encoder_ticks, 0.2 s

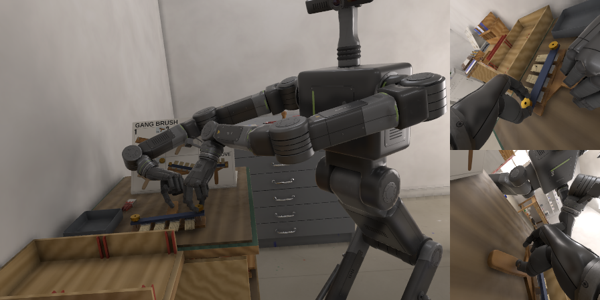R joints 73 42 -85 41 136 -107 -144, 464 -311 46, 1 47 -88, -72 61 32, 19, tips 15 23 124, 15 71 125, 6 43 74, -10 40 66, -22 39 60. L joints 78 -22 -92 64 43 -99 107, 447 -190 70, 0 1 -100, -92 -39 -1, 17, tips 15 -31 124, 23 -61 125, 6 -65 126, -10 -43 56, -22 -42 51. Torso joints 329. Base. Camera 822 660 473, -48 -84 -25, -85 52 -10
2873,2531,1084,2519,3601,828,411,19,15,23,124,15,71,125,6,43,74,-10,40,66,-22,39,60,2939,1799,1001,2772,2535,918,3264,17,15,-31,124,23,-61,125,6,-65,126,-10,-43,56,-22,-42,51,329,0,0,2048

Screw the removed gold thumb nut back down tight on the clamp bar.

2868,2523,1082,2504,3600,824,407,33,20,9,125,15,71,125,6,43,74,-10,41,66,-21,39,60,2937,1800,1001,2767,2534,924,3260,2,17,-48,118,22,-55,123,6,-54,121,-11,-43,56,-22,-42,51,328,0,0,2048
